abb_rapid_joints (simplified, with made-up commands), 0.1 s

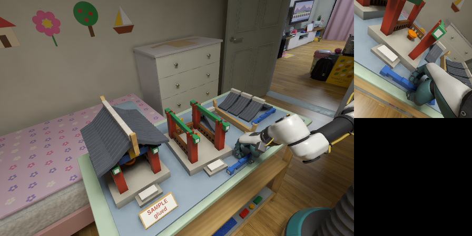R joints 9 6 72 -32 -76 86, 418 -381 30, -1 0 -100, 17 -99 0, 26, tips 15 26 124, 24 68 125, 6 68 125, -10 40 66, -21 39 60. Torso joints 436. Base. Camera 829 -49 545, -32 -77 -55, -90 43 -7
MoveAbsJ [8.5,6.0,72.2,-31.7,-75.9,86.3], v10, fine, tool0;
g_MoveTo 26.4;
Set_thumb [14.8,26.3,124.0];
Set_index [23.6,67.5,125.4];
Set_middle [6.2,68.0,125.3];
Set_ring [-9.6,40.3,66.2];
Set_little [-21.0,39.0,59.6];
Set_torso [435.7];
Set_base [0.0,0.0,0.0];

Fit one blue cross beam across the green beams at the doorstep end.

MoveAbsJ [8.5,6.0,72.3,-31.7,-75.9,86.3], v10, fine, tool0;
g_MoveTo 18.4;
Set_thumb [14.8,30.3,123.9];
Set_index [23.6,62.5,125.4];
Set_middle [6.2,63.0,125.3];
Set_ring [-9.6,40.3,65.5];
Set_little [-21.7,38.9,59.3];
Set_base [0.0,0.2,0.0];
